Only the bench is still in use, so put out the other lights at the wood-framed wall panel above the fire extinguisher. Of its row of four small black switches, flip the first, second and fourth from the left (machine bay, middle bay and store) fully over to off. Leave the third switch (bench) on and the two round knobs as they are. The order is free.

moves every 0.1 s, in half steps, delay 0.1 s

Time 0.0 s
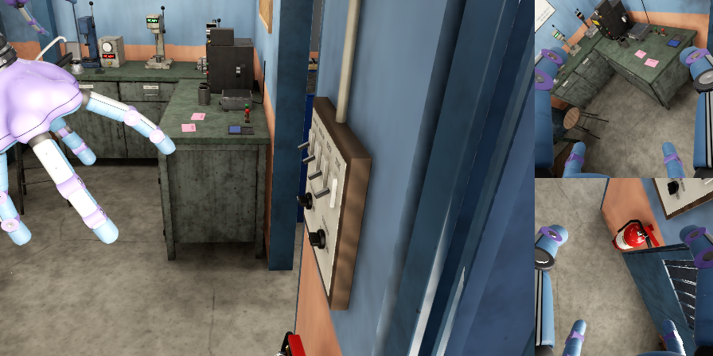C527 R444569373539590520544501410195t500390679i609500679m500609679r391500679 L303538652526550583596483479195t500610679i610500679m500390679r390500679

hold
R514512518504496499500
R536532546511490496500
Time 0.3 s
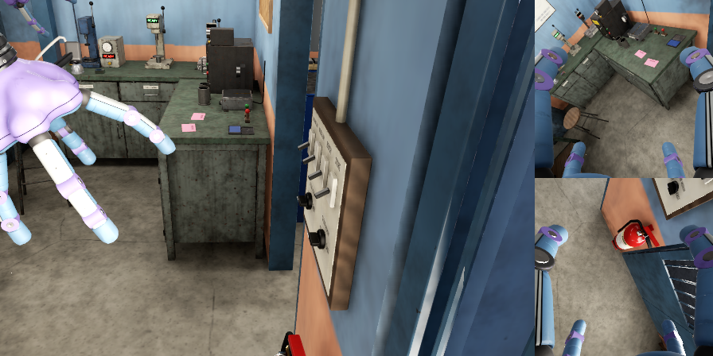C527 R445570373539590520544501410195t500390679i609500679m500609679r391500679 L303538652526550583596483479195t500610679i610500679m500390679r390500679

R552548565517486494500
R555552570521488494500
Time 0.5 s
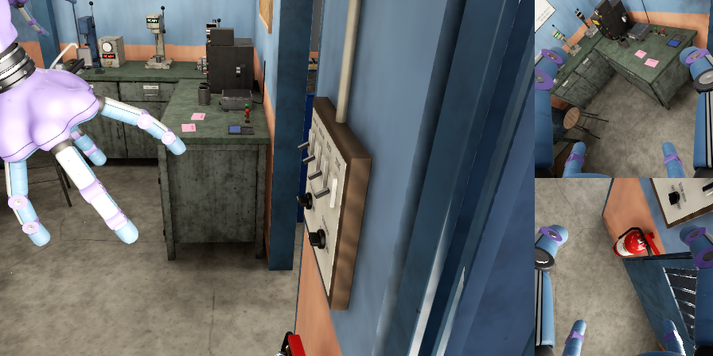C527 R449574379539588526548504413195t500390679i609500679m500609679r391500679 L303538652526550583596483479195t500610679i610500679m500390679r390500679

R552550573525490493500
R550548576527492492500
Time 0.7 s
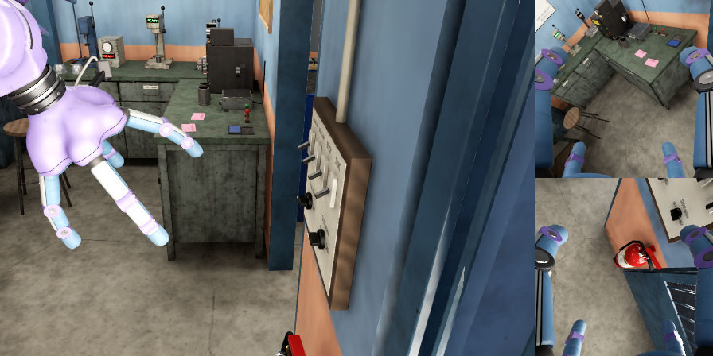C527 R455579387539585534552510415195t500390679i609500679m500609679r391500679 L303538652526550583596483479195t500610679i610500679m500390679r390500679

R552550575531494492500
R552550575533498493500
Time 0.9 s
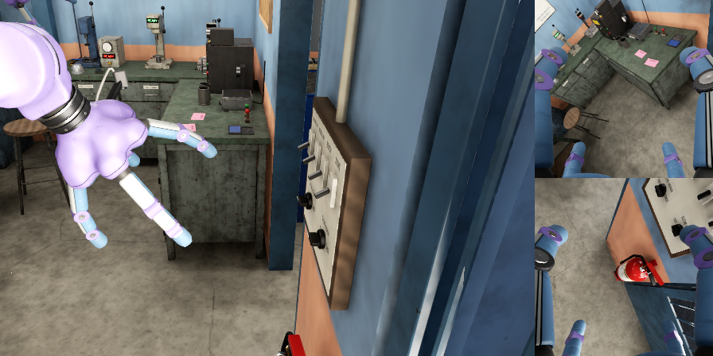C527 R460584395540581543554517418195t500390679i609500679m500609679r390500679 L303538652526550583596483479195t500610679i610500679m500390679r390500679

R551550571535502493500
R550548565535506493500
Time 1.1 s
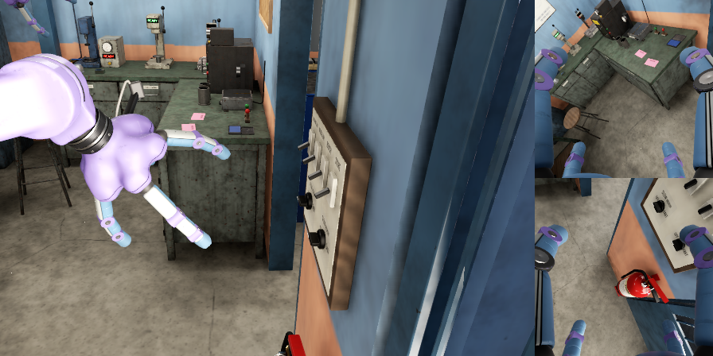C527 R464588401541576550555523420195t500390679i609500679m500609679r390500679 L303538652526550583596483479195t500610679i610500679m500390679r390500679

R550546557538508494500
R551546549536512497500
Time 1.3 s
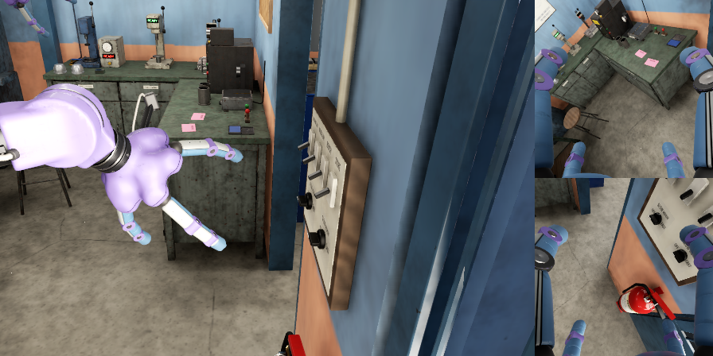C527 R470594410544567560554534423195t500390679i609500679m500609679r390500679 L303538652526550583596483479195t500610679i610500679m500390679r390500679

R550546537534516497500
R546544527532518498500
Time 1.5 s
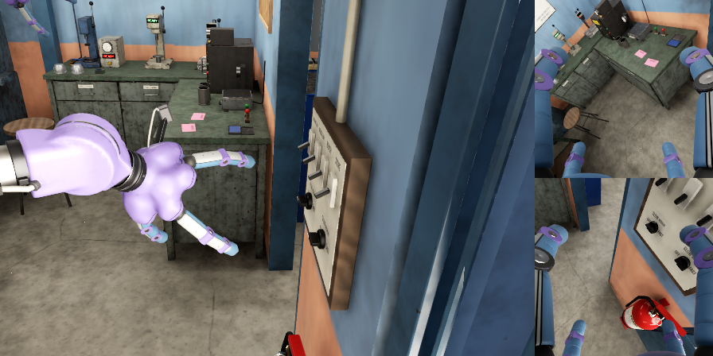C527 R475598415547559566550543425195t500390679i609500679m500609679r390500679 L303538652526550583596483479195t500610679i610500679m500390679r390500679

R536532515524516497500
R518516507512508498500
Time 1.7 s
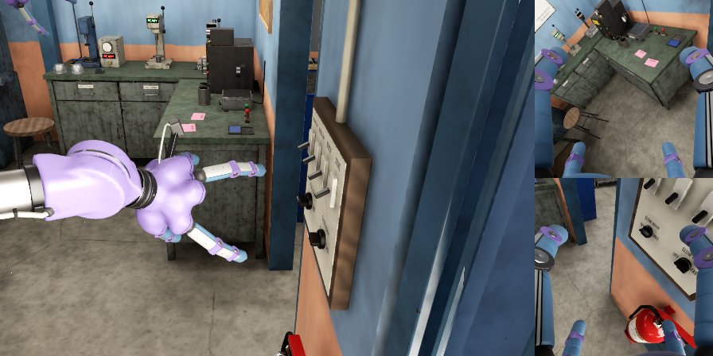C527 R479602417550553568547550427195t500390679i609500679m500609679r390500679 L303538652526550583596483479195t500610679i610500679m500390679r390500679

R505504503
hold
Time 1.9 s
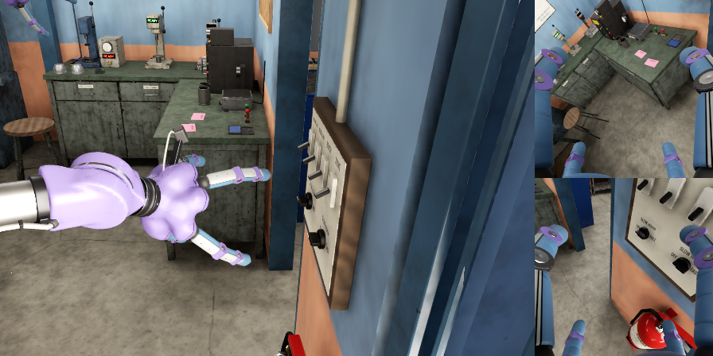C527 R481603418553549569545553428195t500390679i609500679m500609679r390500679 L303538652526550583596483479195t500610679i610500679m500390679r390500679

hold
hold
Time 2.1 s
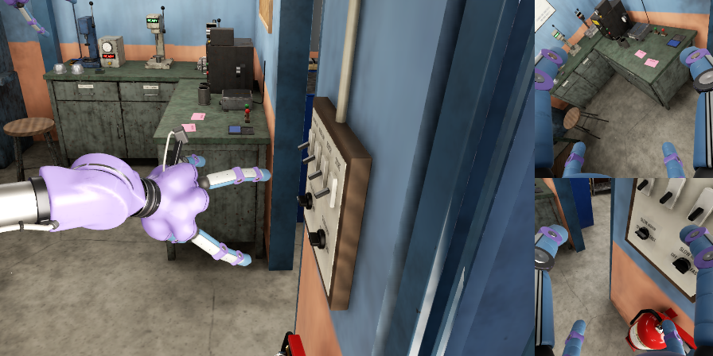C527 R481604418553549569545553428195t500390679i609500679m500609679r390500679 L303538652526550583596483479195t500610679i610500679m500390679r390500679

R500498502504502501500
R500498508511504504500
R499496516520508508500
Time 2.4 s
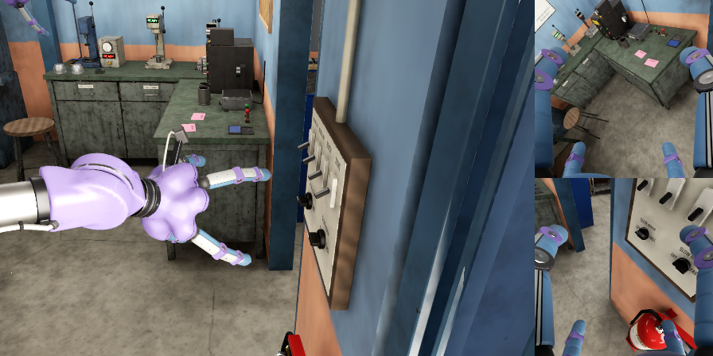C527 R481604418553549569544554428195t500390679i609500679m500609679r390500679 L303538652526550583596483479195t500610679i610500679m500390679r390500679

R498494523531512512500
R499492527542516516500
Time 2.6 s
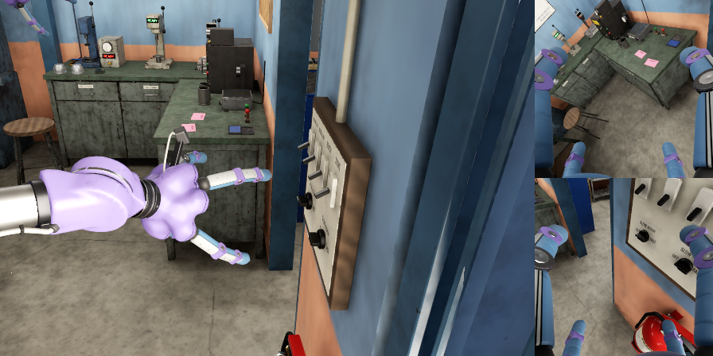C527 R481603420554546571541560431195t500390679i609500679m500609679r390500679 L303538652526550583596483479195t500610679i610500679m500390679r390500679

R499490527549518521500
R501490524556522525500
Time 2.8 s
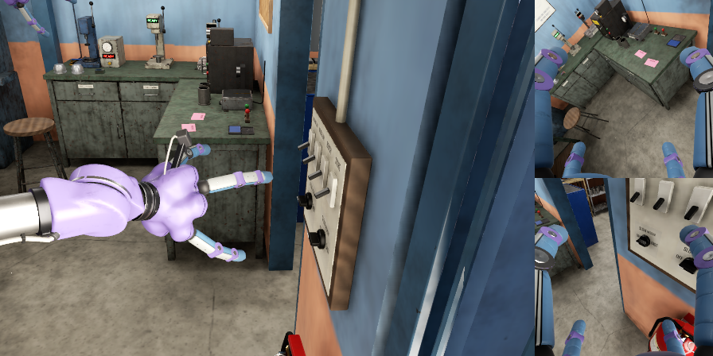C527 R481602422555538574533571438195t500390679i609500679m500609679r390500679 L303538652526550583596483479195t500610679i610500679m500390679r390500679

R502490522563524530500
R504490518570526535500
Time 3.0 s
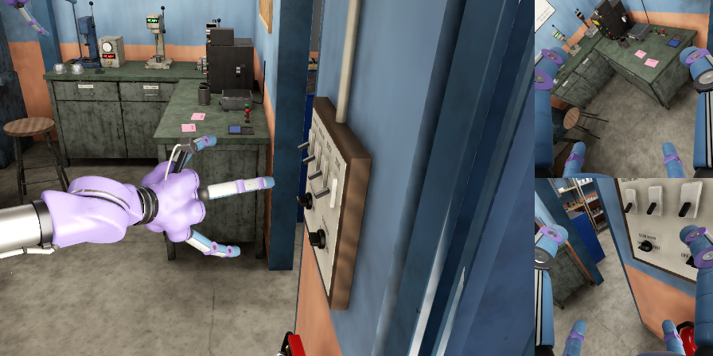C527 R481600425558529576521585452195t500390679i609500679m500609679r390500679 L303538652526550583596483479195t500610679i610500679m500390679r390500679

R506496509573528538500
R507504503574530542500
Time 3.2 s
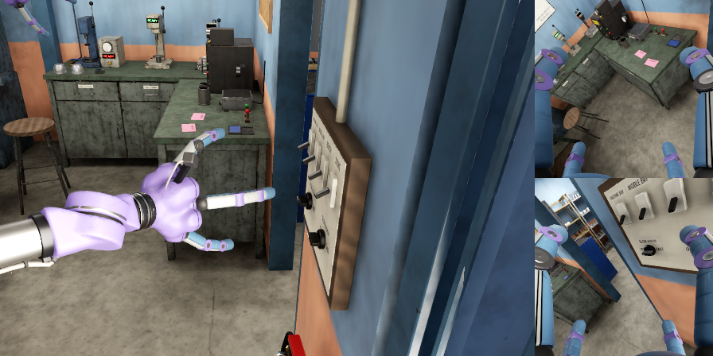C527 R482599427562518576506596473195t500390679i609500679m500609679r390500679 L303538652526550583596483479195t500610679i610500679m500390679r390500679

R507512496573530546500
R504522491571530549500
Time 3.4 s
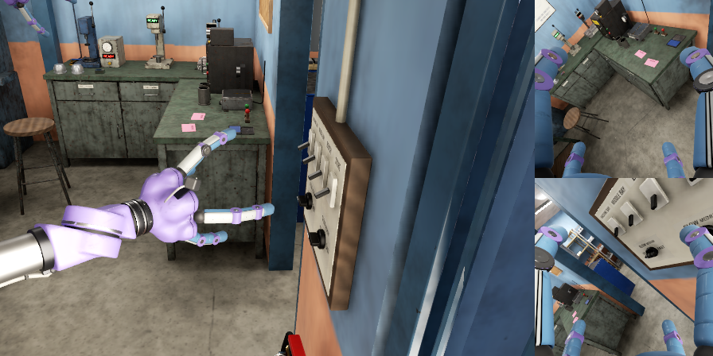C527 R483599427567510574493599493195t500390679i609500679m500609679r390500679 L303538652526550583596483479195t500610679i610500679m500390679r390500679

R502532489567528548500
R500540488563526548500
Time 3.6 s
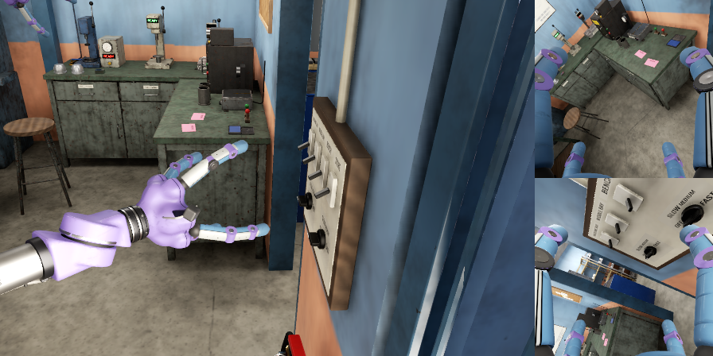C527 R484601426575503566472592527195t500390679i609500679m500609679r390500679 L303538652526550583596483479195t500610679i610500679m500390679r390500679

R496544489556524546500
R492546491550522543500
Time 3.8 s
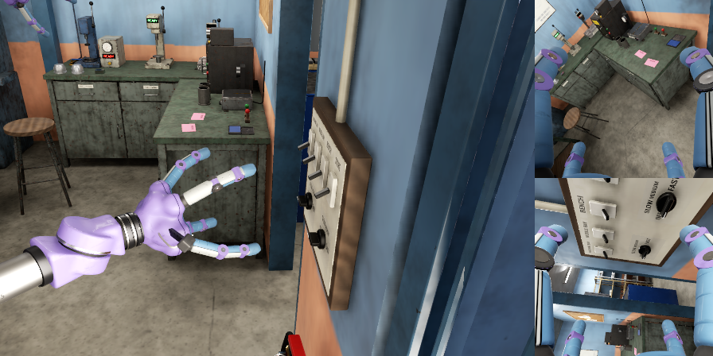C527 R484605425580502560460576551195t500390679i609500679m500609679r390500679 L303538652526550583596483479195t500610679i610500679m500390679r390500679

R491544494542520538500
R489540496535516534500
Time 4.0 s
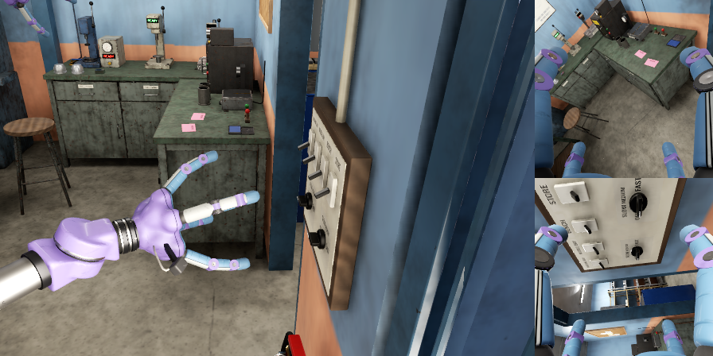C527 R483610423584505554454558567195t500390679i609500679m500609679r390500679 L303538652526550583596483479195t500610679i610500679m500390679r390500679

R487534498528512527500
R490526500518508519500
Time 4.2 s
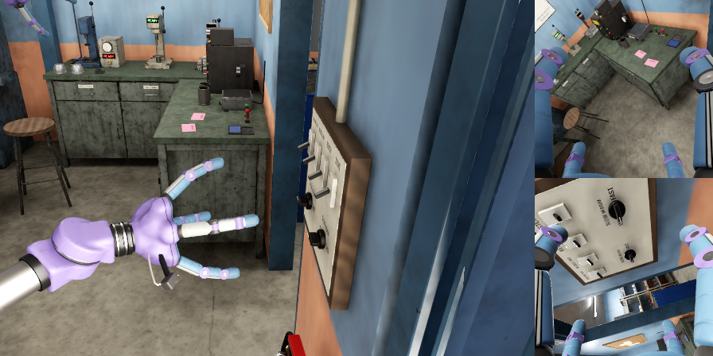C527 R483614423587509549452542577195t500390679i609500679m500609679r390500679 L303538652526550583596483479195t500610679i610500679m500390679r390500679

R494518499511504512500
hold
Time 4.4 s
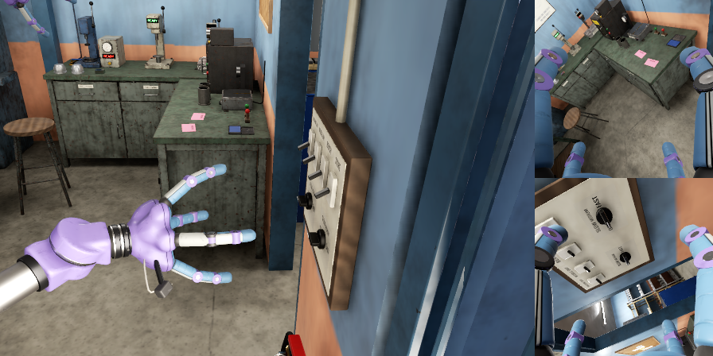C527 R481617423587512547452532581195t500390679i609500679m500609679r390500679 L303538652526550583596483479195t500610679i610500679m500390679r390500679

hold
hold
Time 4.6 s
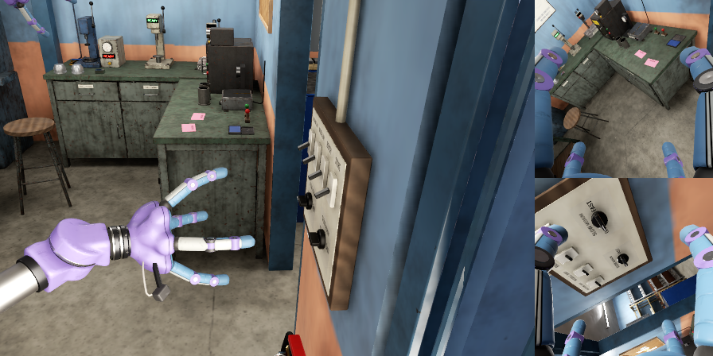C527 R481618423587513547452529582195t500390679i609500679m500609679r390500679 L303538652526550583596483479195t500610679i610500679m500390679r390500679

R515490483504512507500
R526480468507524515500
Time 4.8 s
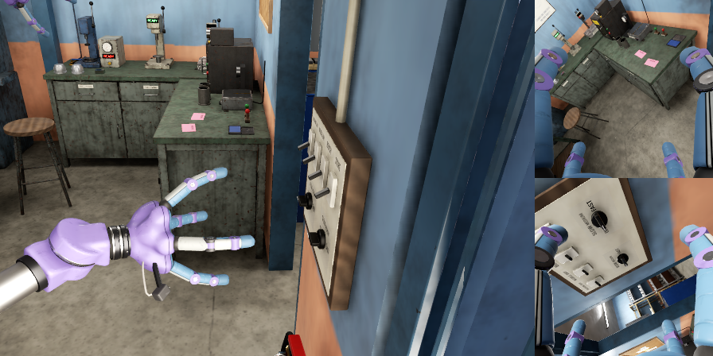C527 R481618423587513547451530582195t500390679i609500679m500609679r390500679 L303538652526550583596483479195t500610679i610500679m500390679r390500679

R524482469506526521500
R516490476505522525500
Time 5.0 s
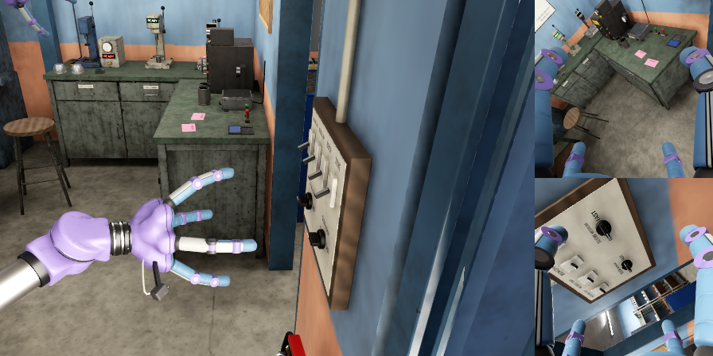C527 R484616419590516540457525587195t500390679i609500679m500609679r390500679 L303538652526550583596483479195t500610679i610500679m500390679r390500679

R512496481506520527500
R512498481506520527500
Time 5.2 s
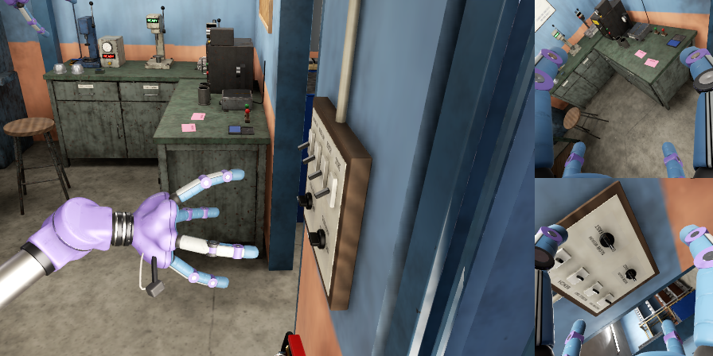C527 R485616417591522535461521590195t500390679i609500679m500609679r390500679 L303538652526550583596483479195t500610679i610500679m500390679r390500679

R515500474506520527500
R516500470505524525500
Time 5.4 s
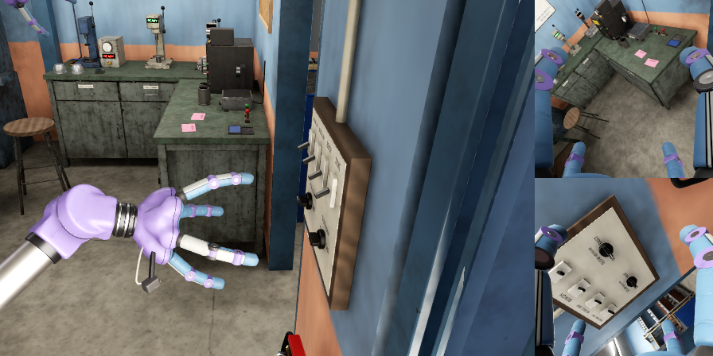C527 R487616414590532528466514593195t500390679i609500679m500609679r390500679 L303538652526550583596483479195t500610679i610500679m500390679r390500679

R516502470507526525500
R514502477507524525500
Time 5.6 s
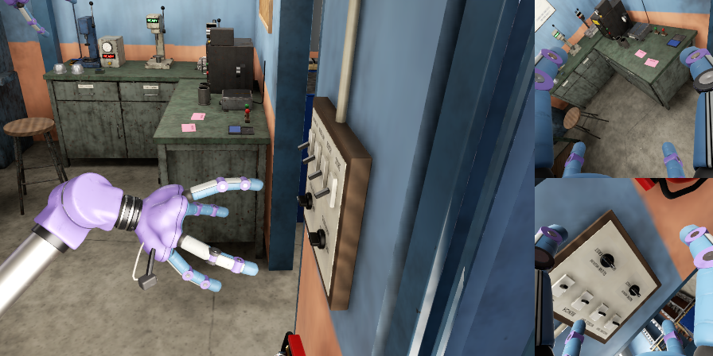C527 R489616411589540522472509596195t500390679i609500679m500609679r390500679 L303537652526550583596483479195t500610679i610500679m500390679r390500679

R509500482505522525500
R502496491503520524500
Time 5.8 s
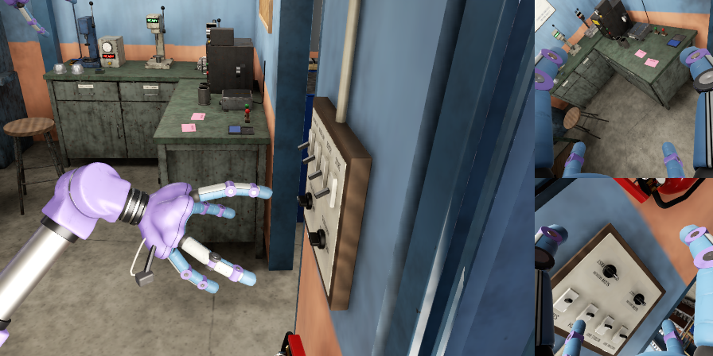C527 R490616408586548516480504598195t500390679i609500679m500609679r390500679 L303538652526550583596483479195t500610679i610500679m500390679r390500679

R498492502501516524500
R495490507498512523500
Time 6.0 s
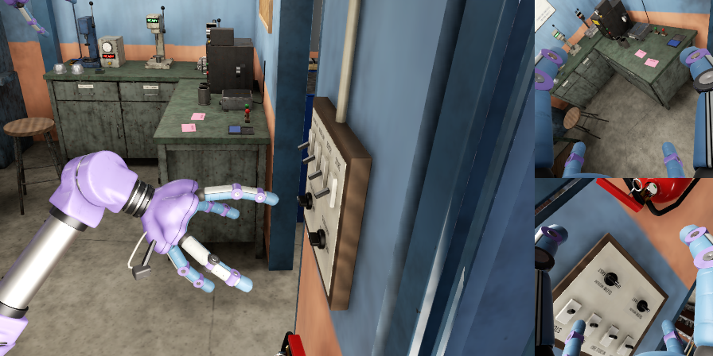C527 R490616407583555511486501599195t500390679i609500679m500609679r390500679 L303538652526550583596483479195t500610679i610500679m500390679r390500679

R497492507499508515500
hold
